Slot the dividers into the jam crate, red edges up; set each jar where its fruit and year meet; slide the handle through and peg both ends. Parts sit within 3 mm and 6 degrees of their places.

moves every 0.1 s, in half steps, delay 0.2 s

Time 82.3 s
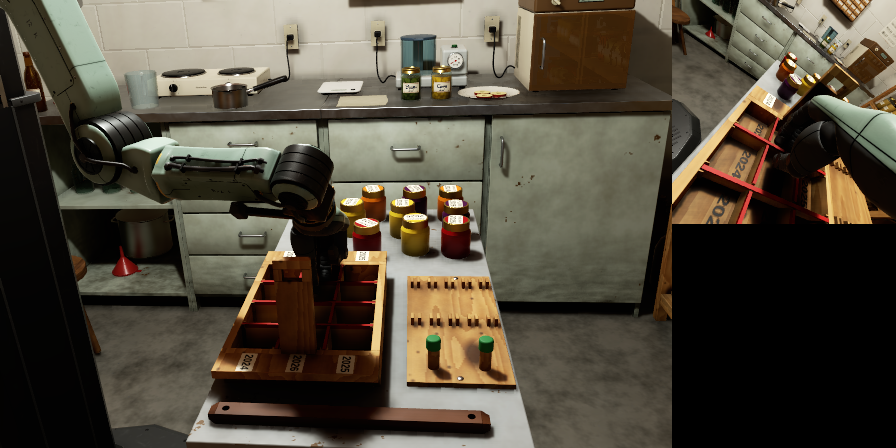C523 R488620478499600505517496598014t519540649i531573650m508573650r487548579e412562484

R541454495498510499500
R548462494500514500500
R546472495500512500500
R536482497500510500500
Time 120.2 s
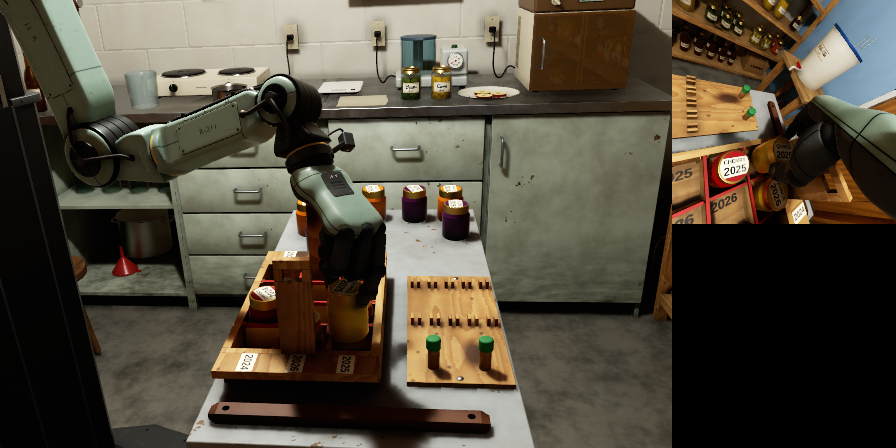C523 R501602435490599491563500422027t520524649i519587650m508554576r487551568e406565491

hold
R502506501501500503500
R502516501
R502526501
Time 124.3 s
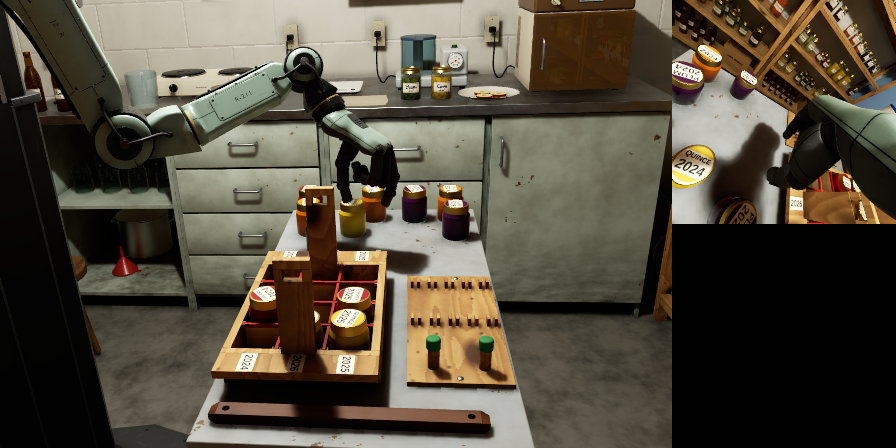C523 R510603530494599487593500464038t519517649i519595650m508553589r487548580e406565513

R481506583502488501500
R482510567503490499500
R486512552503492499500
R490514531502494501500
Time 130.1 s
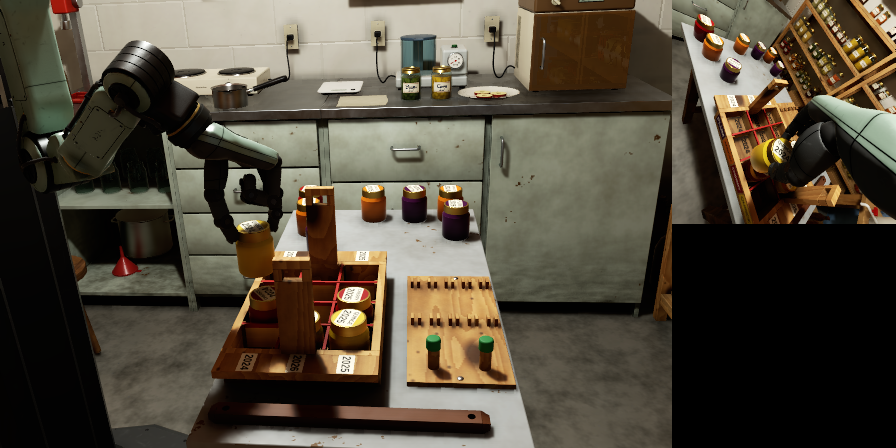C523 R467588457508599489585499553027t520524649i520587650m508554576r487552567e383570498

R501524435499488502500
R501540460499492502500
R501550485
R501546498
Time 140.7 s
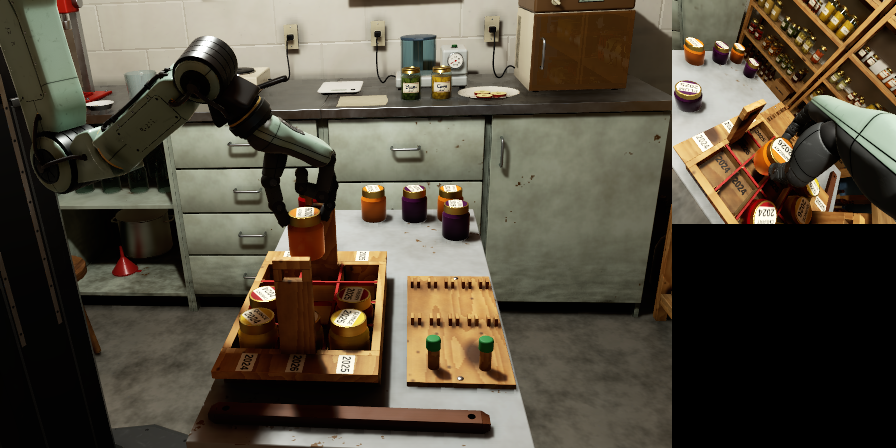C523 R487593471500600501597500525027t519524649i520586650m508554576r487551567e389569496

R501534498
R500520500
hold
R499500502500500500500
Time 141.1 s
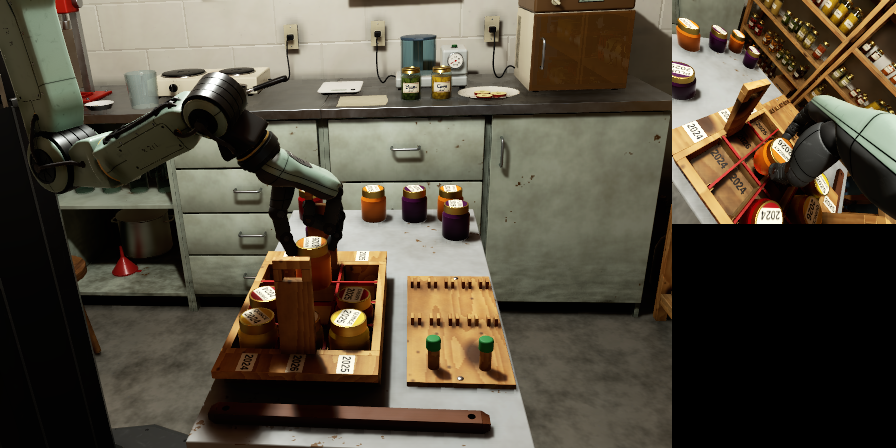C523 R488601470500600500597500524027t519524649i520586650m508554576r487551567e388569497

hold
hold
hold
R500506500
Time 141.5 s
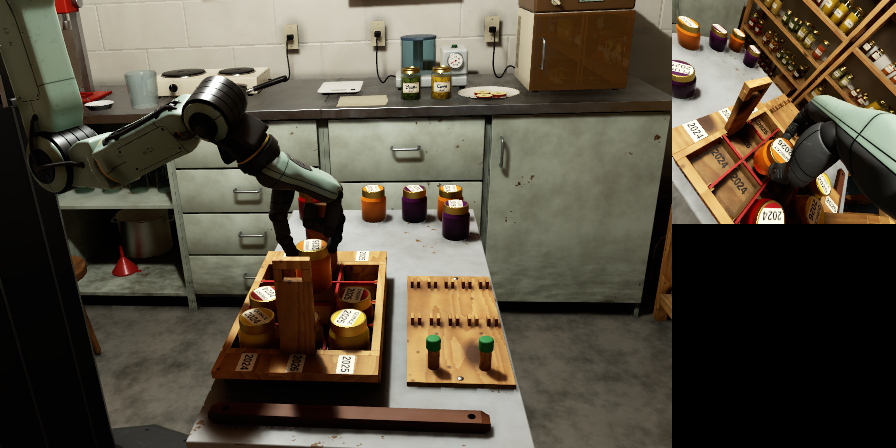C523 R488601470500600500597500525027t519524649i520586650m508554576r487551567e387569497

R502516501
R502528501
R500536500
R500538500
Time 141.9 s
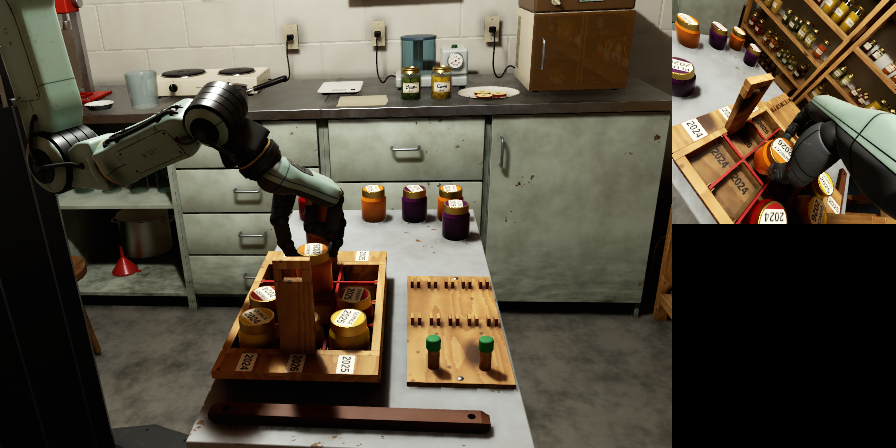C523 R488605470500600500597500524027t519524649i520586650m508554576r487551567e387569498

R498534499t501511498i501489498
R498524499t500504500i500496500
R500514500t500499500i500501500
hold
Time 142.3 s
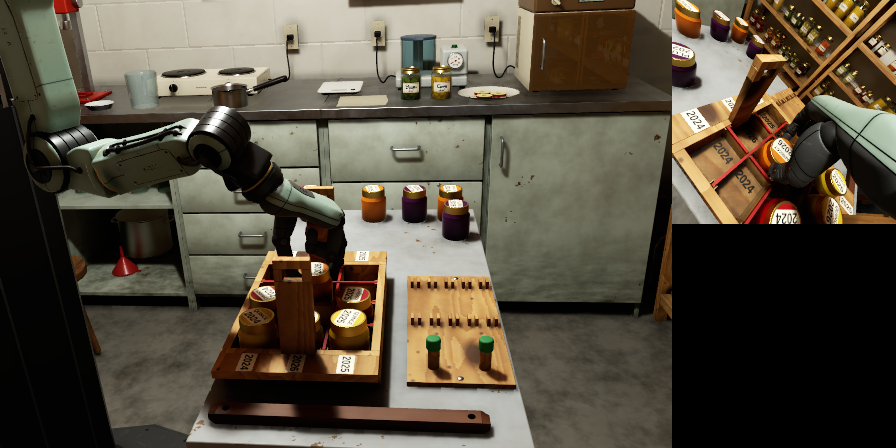C523 R488613470500600500597500525028t519523649i519587650m508554576r487551567e385570498

Rt500499500i500501500
hold
Rt500497500i500503500
Rt500495500i500505500m500499504r500499504
Rt500496500m500499507r500497507
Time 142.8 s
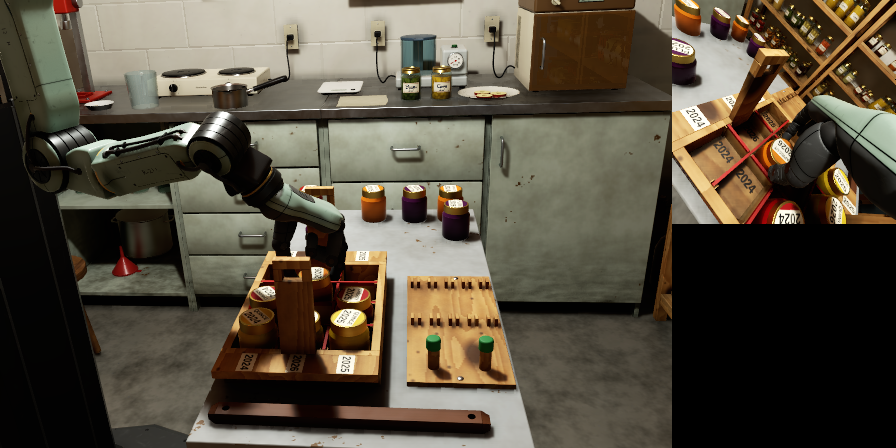C523 R488613470500600500597500524032t519521649i519589650m508554576r487551567e385570498

Rt500499500m500500507r500497508
Rm500500507r500499507
R500496500m500500507r500500505
R502486501r500500504
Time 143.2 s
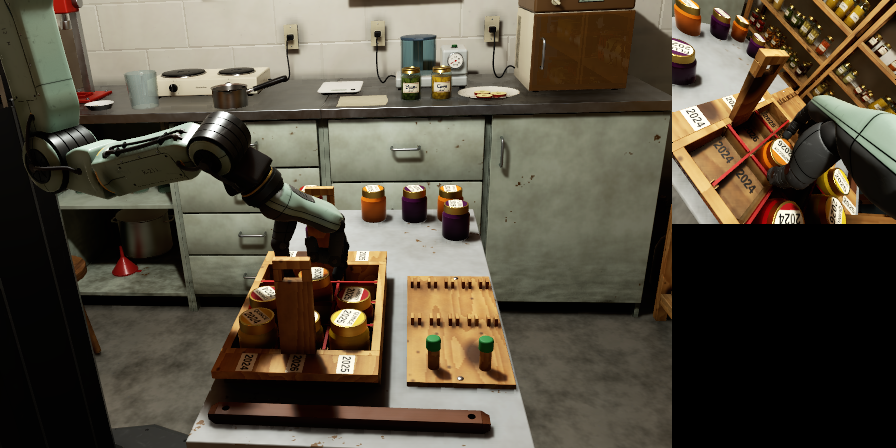C523 R488613470500600500597500524037t519517649i519593650m508553583r487548575e385570498

R505472503i500501500r500500502
R518456512502500501500t500499500
R538444523502502501500
R563456536504502502500m500500501
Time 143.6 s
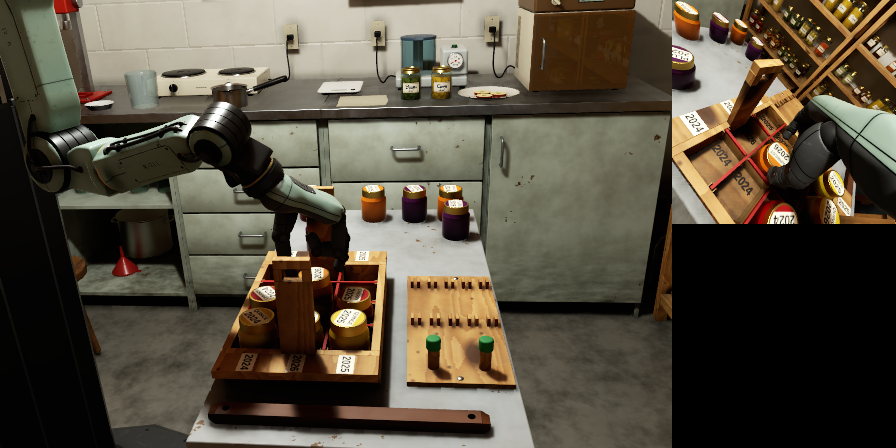C523 R489609470500600500597500524036t519518649i519594650m508553589r487548579e386570498

R581474548504502502500
R586490555504502502500
R584498563504502500500
R579500569505502498500
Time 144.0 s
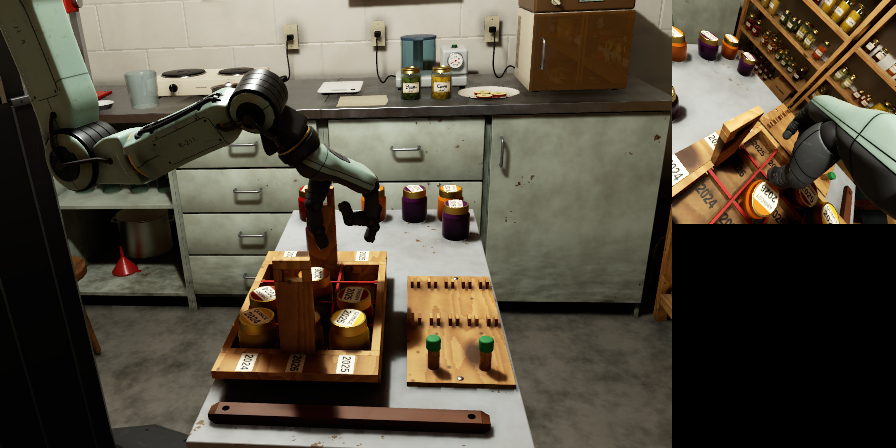C523 R506601481499600502597501523037t519517649i519594650m508553590r487548579e400567495

R571500574505502498500
R567500579504504500500
R565500582503504499500
R564500584504502497500
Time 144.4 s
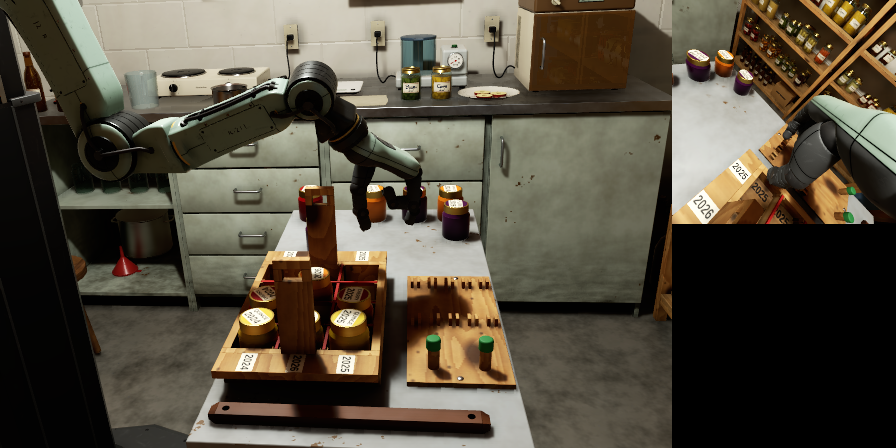C523 R521601495498600506598501521037t519517649i519594650m508553590r487548579e410565496

R561500585505502498500
R559500584505502498500
R558500586505502498500
R558502586504504500500
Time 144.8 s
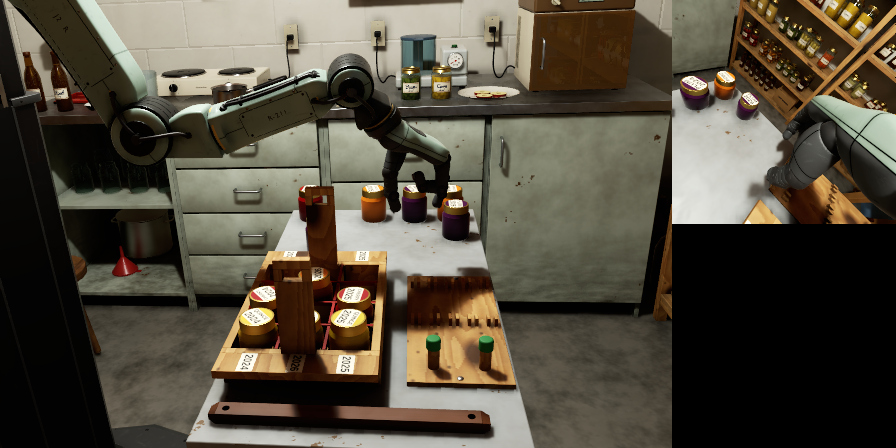C523 R536600517498600509598501519037t519517649i519594650m508553590r487548579e424559502

R559502584
R559506581504502497500
R552512576505502498500
R541520558
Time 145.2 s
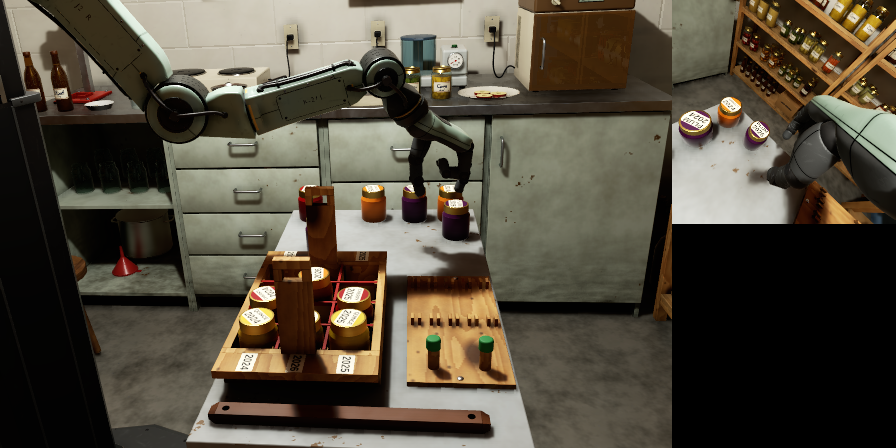C523 R550601536497599512599501517037t519517649i519594650m508553590r487548579e437551509

R532524542503502499500
R517524523
R506518510
R500512500
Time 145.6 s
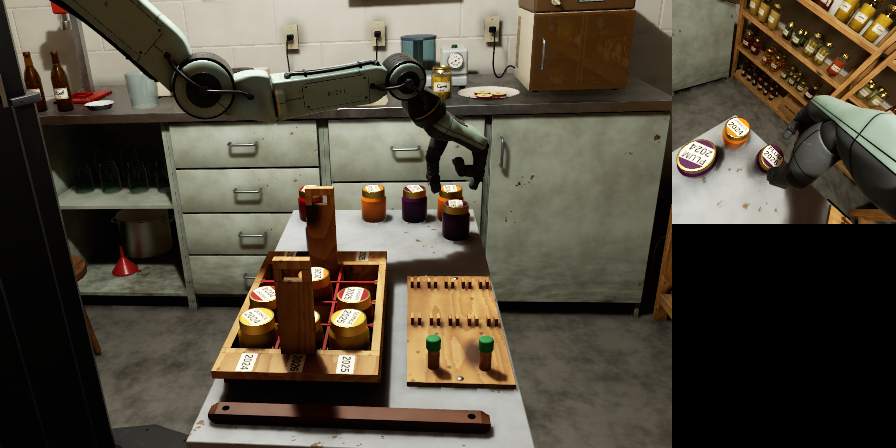C523 R557605546497599513599501516037t519517649i519594650m508553590r487548579e445544514

hold
hold
hold
hold
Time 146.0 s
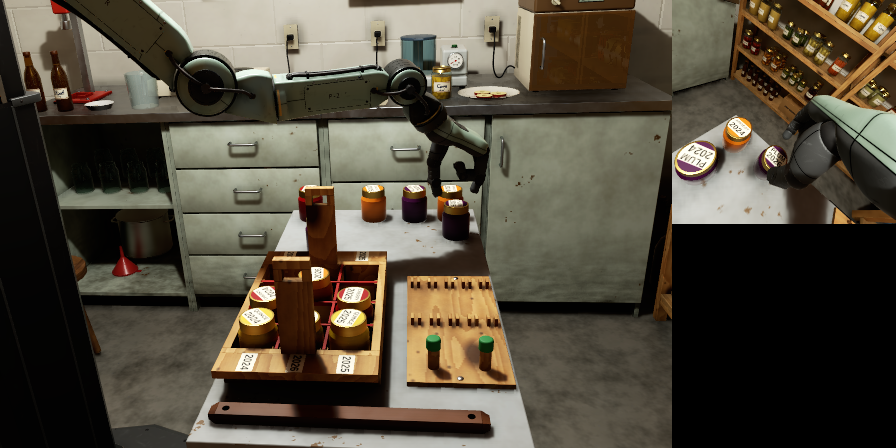C523 R557607546497599514599500516037t519517649i519594650m508553590r487548579e445544514

R498510499
R499522497
R499532497501500498500
R499534497t500502500i500498500
R498530499t500505500i500494500
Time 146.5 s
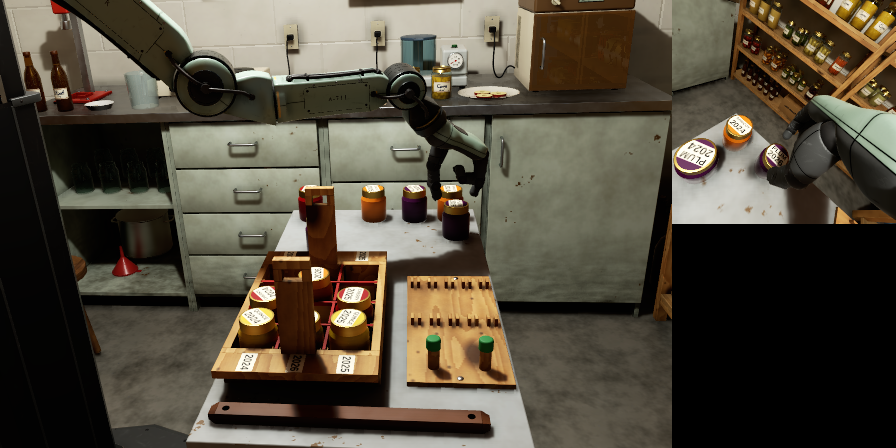C523 R557610546497599514599500516037t519517649i519594650m508553590r487548579e445544514

R500518500
Rt500505500i500495500
R498502499t501500500i500498500
Rt501505499i501492499m500500498r500500499
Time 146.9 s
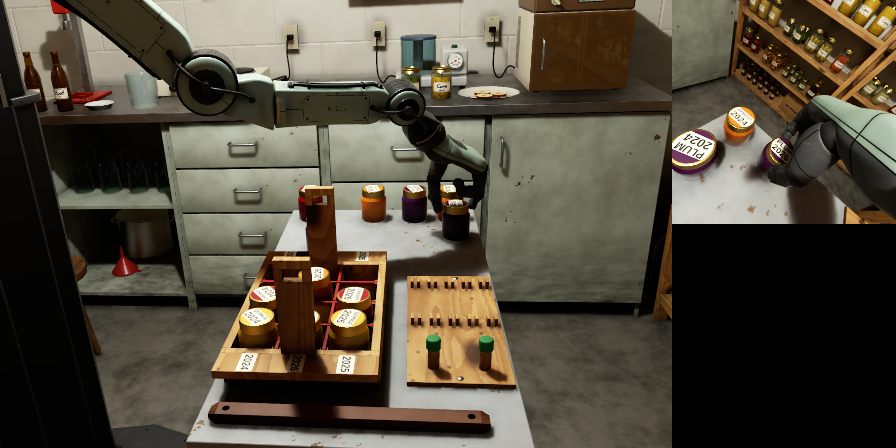C523 R557616546498599514599500516032t519521649i519590650m508553590r487548579e446544514

Rt501516497i502482496m500499496r500500497
R500500500t502526494i504473493r500500496
Rt502528493i504473492m500500496
Rt502529493i504472492m500500496r500500497
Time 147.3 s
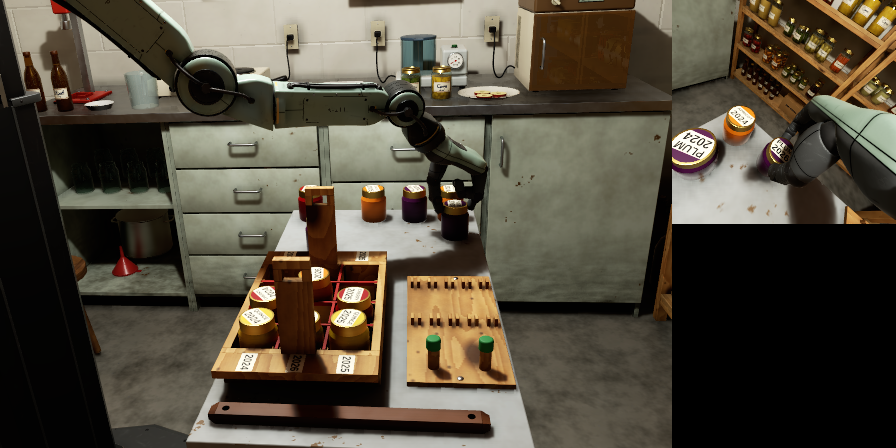C523 R557616546498599514599500516027t520523649i519587650m508553588r487548578e445544514

Rt502527493m500500496r500500497
Rt502526494i504474493m500500496r500500497
Rt502524494i504475494m500500496r500501497
Rt502523495i503477495m500500496r500501497
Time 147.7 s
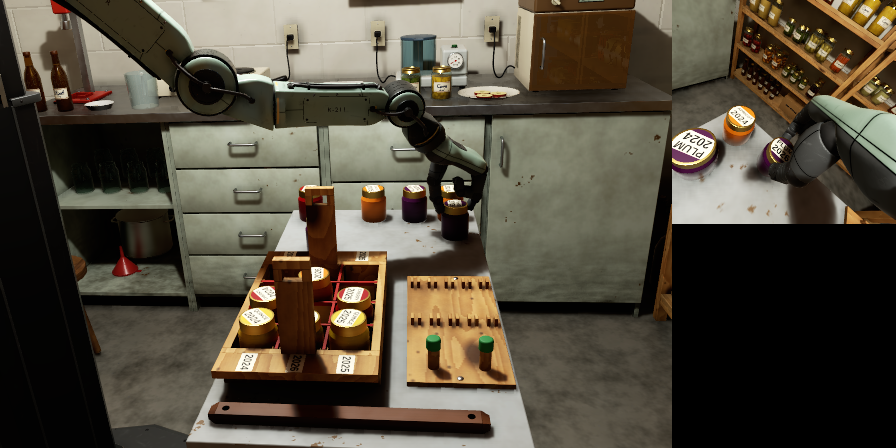C523 R557616546498599514599500516026t519524648i519586650m508552583r487548574e446544514

R500496500t502521495i503479495m500500497r500501497
R500486500t502519496i503480495m500501497r500501497
R500470500t502518497i503481496
R500442500t502517497i503482496m500502499r500502498
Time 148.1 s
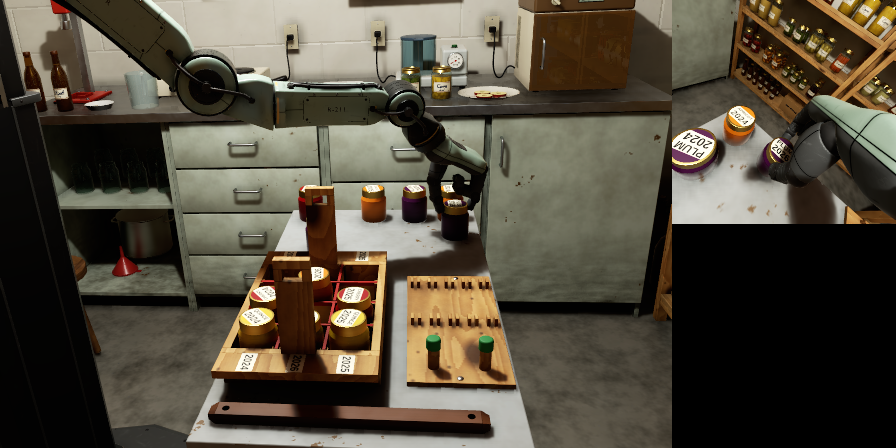C523 R557616546498599514599500516026t519524648i519587650m508552578r487549570e445544514

R498418499i502483497
R500402500t501516497
R500396500
R500392500t501515497i502484497
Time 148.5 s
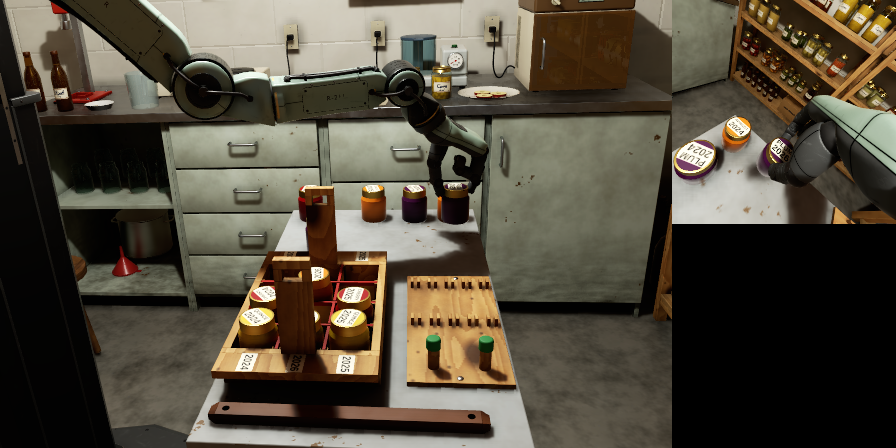C523 R557602546498599514599499516028t520524649i519586650m508554576r487552567e444546513

R500392500t501514498i502486497
R502392501t502512498i502488497
R500394500499500502500t501511498
R496404495i501489498
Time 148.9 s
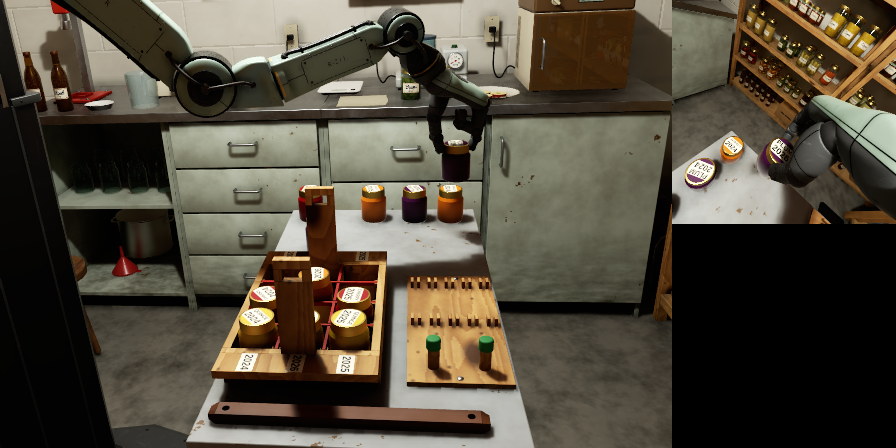C523 R557581546499599514599499516028t519524649i519586650m508554576r487552567e445544514

R486422488t501517497i502485497
R467450469t502522496i503480496
R445476450t502522495i503479495
R429492437
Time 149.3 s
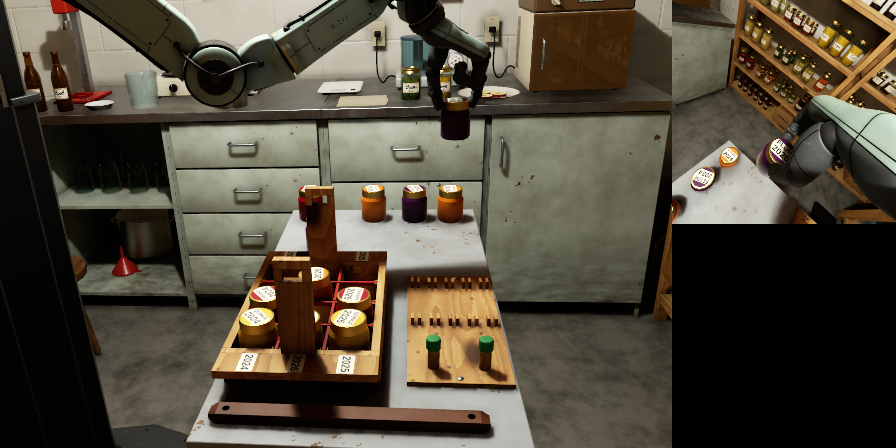C523 R555561545499599514599499516028t520523649i519586650m508554576r487552567e449540514

R423496432t502520496i503480496
R421500431t502518497i503481496
R421502431t501518497
R421502431t501517497i502483496
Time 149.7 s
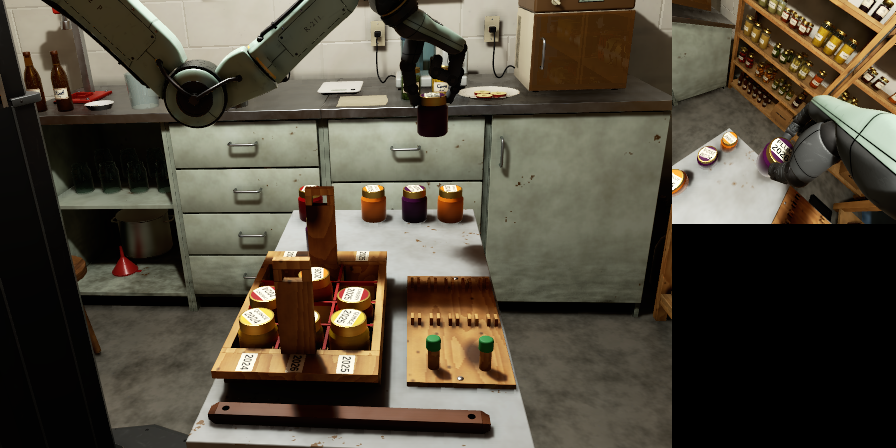C523 R541558532499599514599499515027t520524649i519587650m508554576r487552567e440549508

R420500430t501516497i502484497
R421500428t502515497i502485497
R421500428t502514497i502486497
R421500431
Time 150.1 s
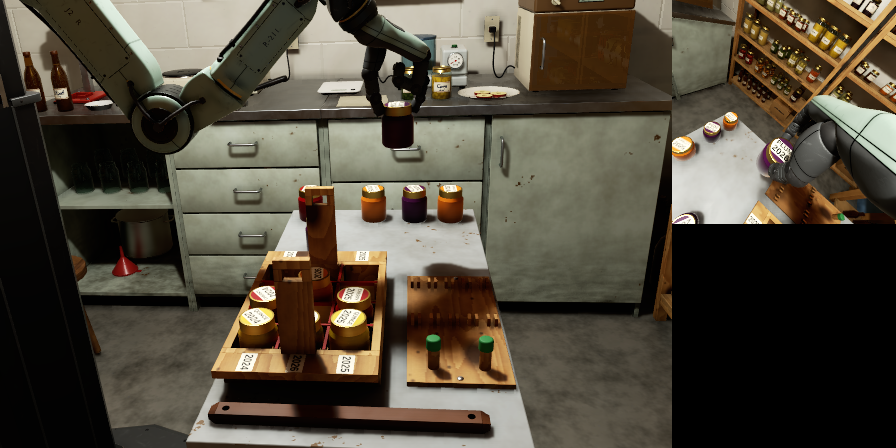C523 R521558515499599514599499516028t520524649i519586650m508554576r487552567e425558499

R421500431t501514498
R421500431t501516497i502484497
R423502432t501518496i502483496
R433510439
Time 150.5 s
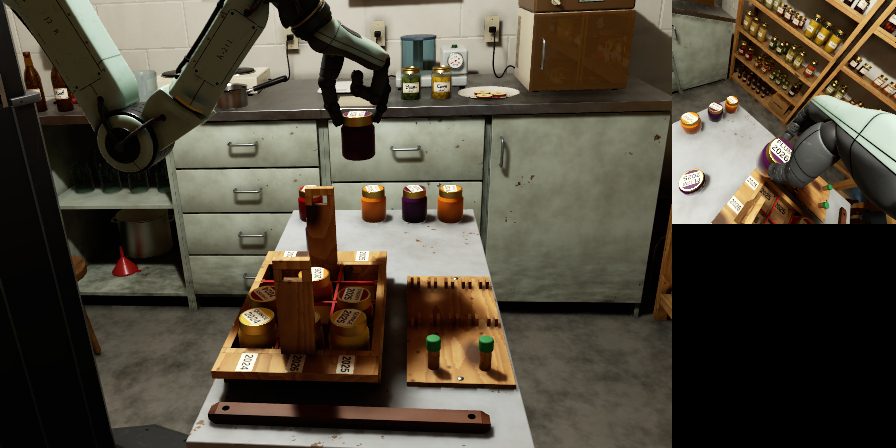C523 R506558501499599514599499516028t520523649i520586650m508554576r487552567e417562495

R447522451t501518497
R468550471
R488576489
R496594498
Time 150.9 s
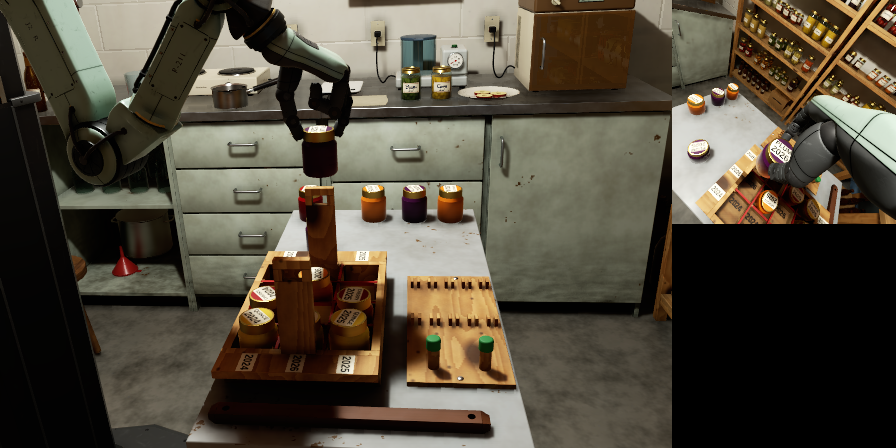C523 R491561488499599514599499516027t520524648i519586650m508554576r487552567e406566492

R498600499
R501600498t501516497i502484497
R501592498
R500576500
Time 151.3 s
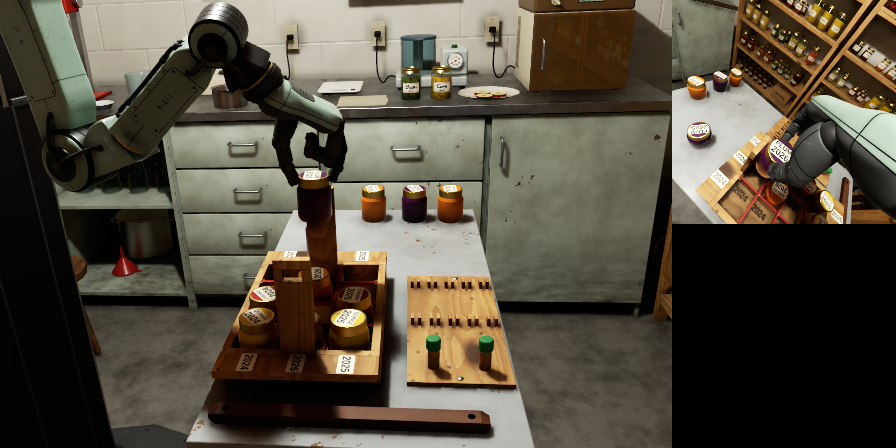C523 R489583486497599514599500516028t520524649i519586650m508554576r487552567e391569497

R500560500t501515497i502485497
R500540500t501514497i502486497
R500524500t501514498i502487498
R500510500t501513498
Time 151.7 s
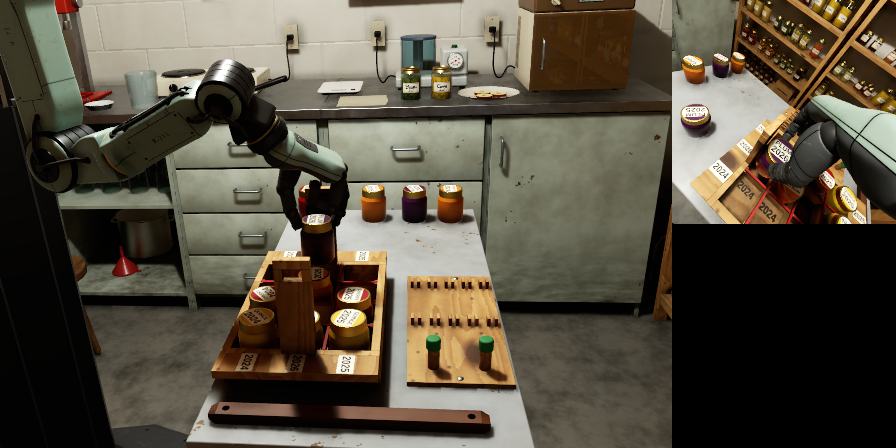C523 R489598486497599514599500516028t520524649i519586650m508554576r487552567e386570499

Rt501514497i502486497
Rt501513498i502487497
Rt500512498i501488497
hold
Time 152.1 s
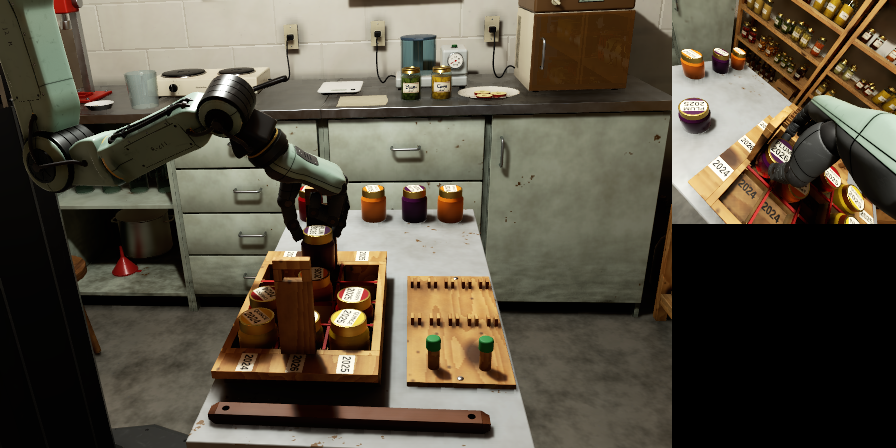C523 R489602486498599514599500516028t520524649i520586650m508554576r487552567e385570500

Rt501516497i502485497
Rt502519496i503482496
Rt502520496i503481496
R501500498
R504504497
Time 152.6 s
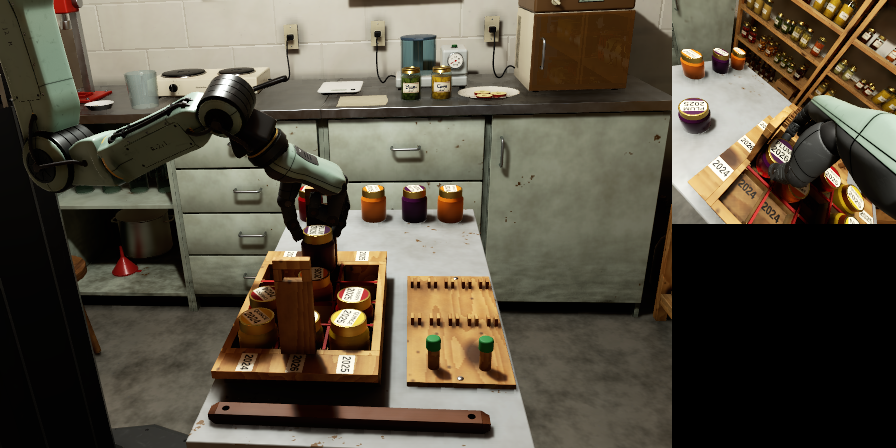C523 R489601486498599514599500516028t520524648i520586650m508554576r487552567e385570500

R505512496
R504524497t501518497i502482496
R501534498
R500538500
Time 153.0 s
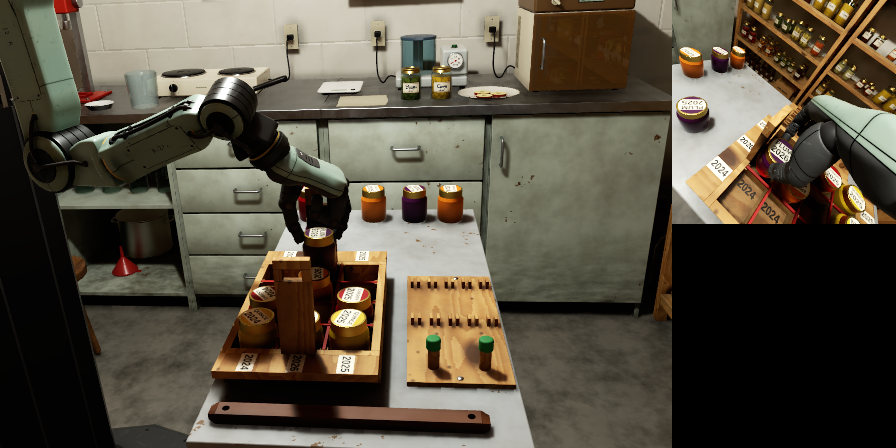C523 R490603486498599514599500516027t520524648i520586650m508554576r487552567e385570499

R500536500t501513498i502487498
R500526500t500504499i500496499
R500514500t500499500i500501500
R500506500
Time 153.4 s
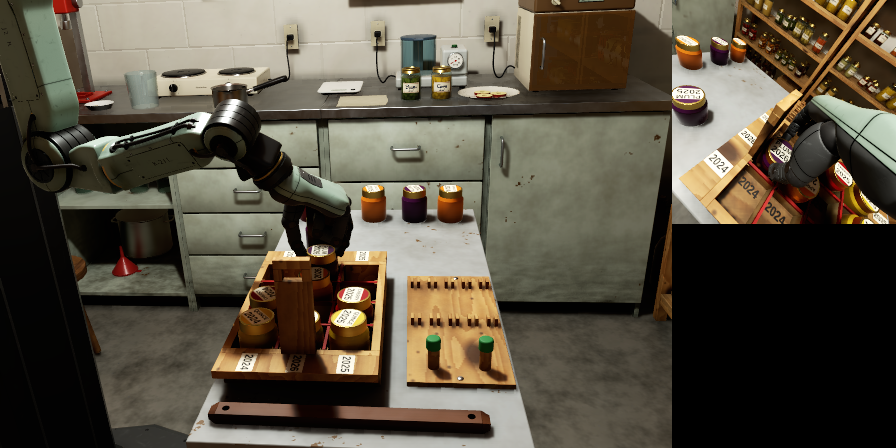C523 R490612486498599514599500516028t520524649i519586650m508554576r487552567e384570500

Ri500501500
R500500500t500500499i500501500
Rt500498500i500503500
R500500500t500495500i500506500m500499504r500499504
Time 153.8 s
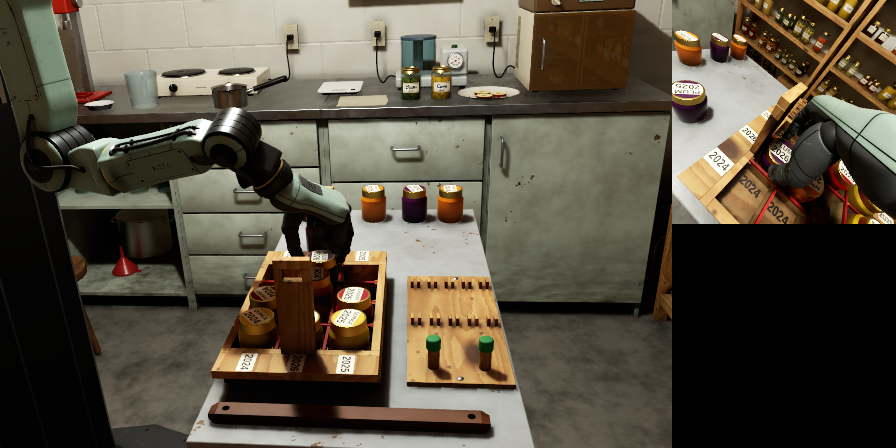C523 R490613486498599514599500516031t520521649i519588650m508554576r487552567e384570500

Ri500505500m500498508r500498506
Rt500499500m500498509r500499506
Rm500499508r500499507
R500498500m500500505r500499506
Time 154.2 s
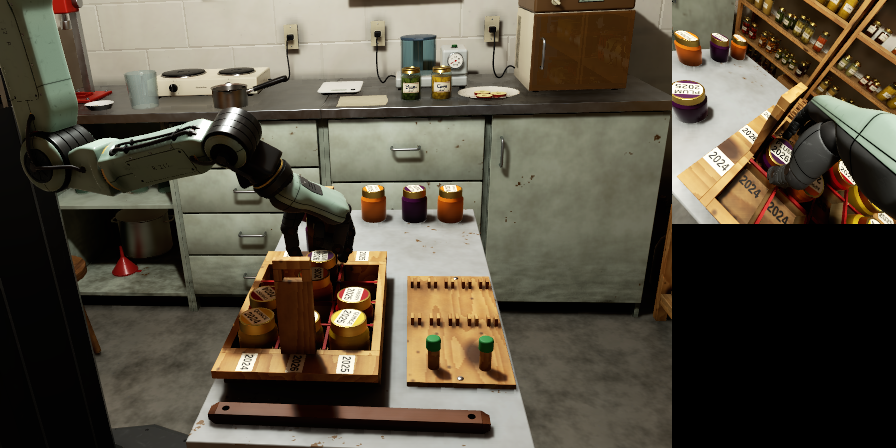C523 R490613486498599514599500516037t519517649i519593650m508553582r487550572e384570500

R500488500m500500503r500499505
R500472500m500500502
R500448500
R500426500t500499500i500501500
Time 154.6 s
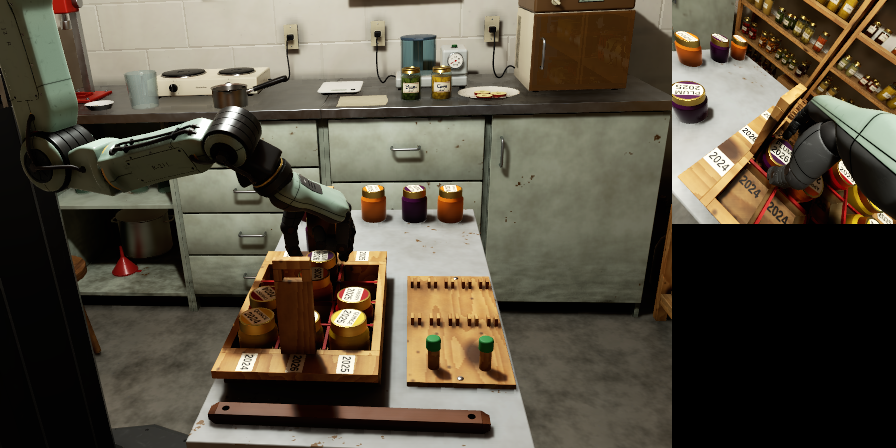C523 R490612486498599514599500516036t520518648i519594650m508552588r487549578e384570500

R499410502
R500404504
R500402516499494502500
R498408533497488501500
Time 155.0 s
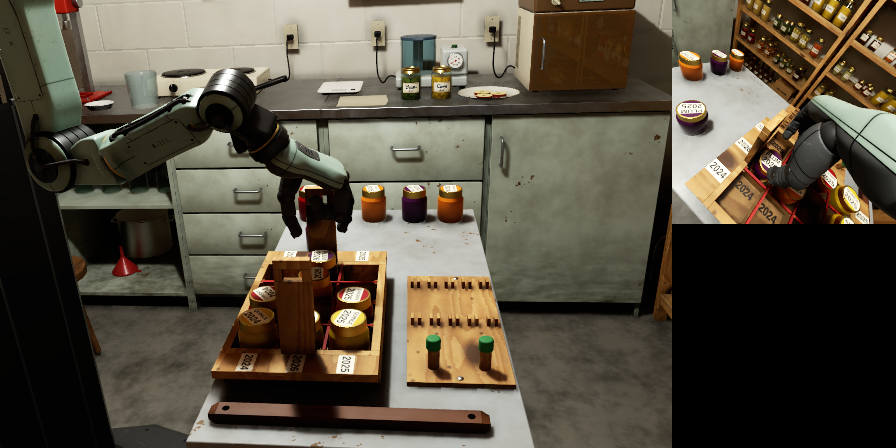C523 R490597486498599513599499516036t520518648i519594650m508552589r487549579e387569499

R498424558496482500500
R497442578496476500500i500501500
R496464593496472500500
R495482599494470499500
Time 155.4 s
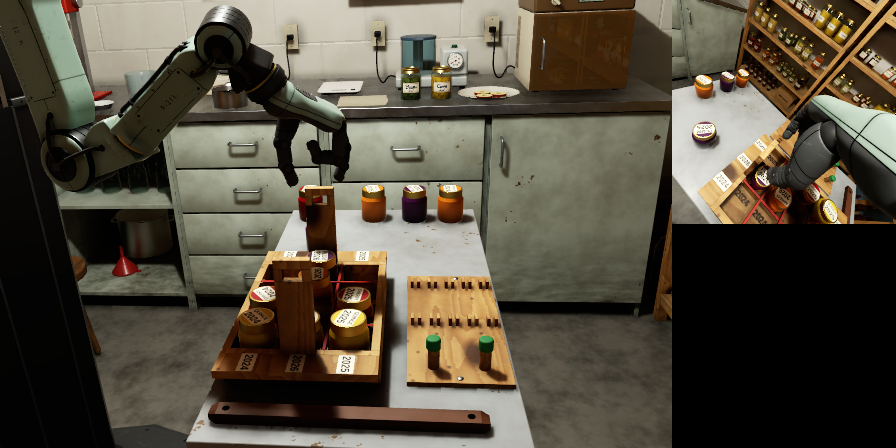C523 R490576495498599510597500526037t520518648i519594650m508552589r487549579e396568497

R494498601495470497500
R496510600495470497500
R496528593495472497500
R496548584496474495500
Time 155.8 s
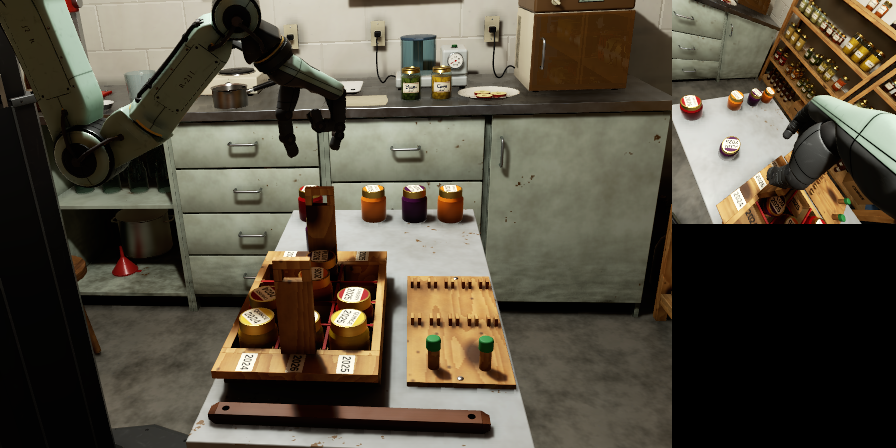C523 R489572514498600505590500544037t520517648i519595650m508552589r487549579e398568500

R496572566497480496500
R497588544499486497500
R497592523501492498500
R498588508
